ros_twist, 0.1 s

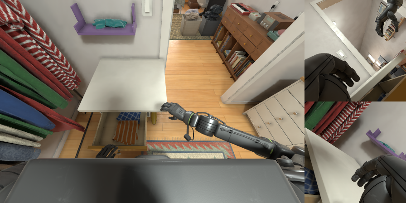R 360 -75 922, 32 38 -86, 56 66 50, 50, tips 12 8 105, 18 70 106, 3 71 105, -10 71 102, -23 73 92. L 185 196 828, 72 -35 -60, -53 27 -80, 42, tips 13 -12 105, 18 -66 105, 3 -67 105, -11 -67 102, -23 -68 92. Base. Head 0 57. Camera 120 0 1414, 54 0 -84, 0 -100 0

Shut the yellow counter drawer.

right_twist: {linear: {x: -0.001, y: -0.004, z: 0.000}, angular: {x: 0.00, y: 0.00, z: 0.00}}
right_gripper: {position: 0.050}
right_thumb: {thumb_x: 0.000, thumb_y: 0.000, thumb_z: 0.000}
right_index: {index_x: 0.000, index_y: 0.000, index_z: 0.000}
right_middle: {middle_x: 0.000, middle_y: 0.000, middle_z: 0.000}
right_ring: {ring_x: 0.000, ring_y: 0.000, ring_z: 0.000}
right_little: {little_x: 0.000, little_y: 0.000, little_z: 0.000}
left_twist: {linear: {x: -0.035, y: 0.008, z: -0.026}, angular: {x: -0.05, y: -0.12, z: 0.18}}
left_gripper: {position: 0.042}
left_thumb: {thumb_x: 0.000, thumb_y: 0.000, thumb_z: 0.000}
left_index: {index_x: 0.000, index_y: 0.000, index_z: 0.000}
left_middle: {middle_x: 0.000, middle_y: 0.000, middle_z: 0.000}
left_ring: {ring_x: 0.000, ring_y: 0.000, ring_z: 0.000}
left_little: {little_x: 0.000, little_y: 0.000, little_z: 0.000}
cmd_vel: {linear: {x: 0.000, y: 0.000}, angular: {z: 0.00}}
head: {pan: 0.00, tilt: 0.00}
